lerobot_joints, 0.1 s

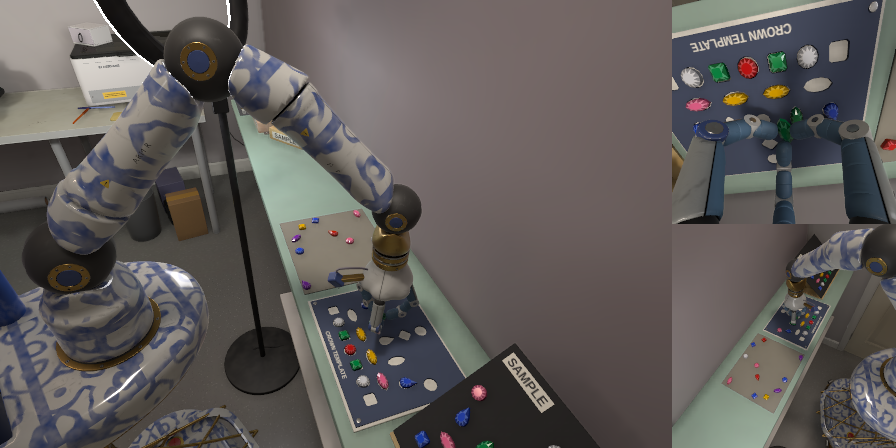R joints 19 38 -23 101 19 46 -76, 443 -275 875, -1 0 -100, 90 43 -1, 16, tips 0 -16 132, 14 8 133, -13 8 132. Torso joints 524. Base. Camera 43 -568 1467, 55 58 -60, 73 -68 1
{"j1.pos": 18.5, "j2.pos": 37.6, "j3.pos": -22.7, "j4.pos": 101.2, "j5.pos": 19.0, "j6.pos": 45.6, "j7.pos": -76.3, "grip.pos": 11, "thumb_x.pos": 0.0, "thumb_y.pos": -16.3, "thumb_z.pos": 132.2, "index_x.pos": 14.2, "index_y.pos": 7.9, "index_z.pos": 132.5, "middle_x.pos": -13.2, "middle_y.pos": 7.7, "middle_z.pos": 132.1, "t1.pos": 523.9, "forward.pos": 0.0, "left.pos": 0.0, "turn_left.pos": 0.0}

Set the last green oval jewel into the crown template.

{"j1.pos": 22.8, "j2.pos": 39.5, "j3.pos": -24.4, "j4.pos": 98.4, "j5.pos": 20.5, "j6.pos": 47.1, "j7.pos": -74.2, "grip.pos": 1, "thumb_x.pos": 0.0, "thumb_y.pos": -14.2, "thumb_z.pos": 131.3, "index_x.pos": 10.2, "index_y.pos": 5.7, "index_z.pos": 130.4, "middle_x.pos": -10.9, "middle_y.pos": 7.2, "middle_z.pos": 131.1, "t1.pos": 523.9, "forward.pos": 0.1, "left.pos": 0.0, "turn_left.pos": 0.0}
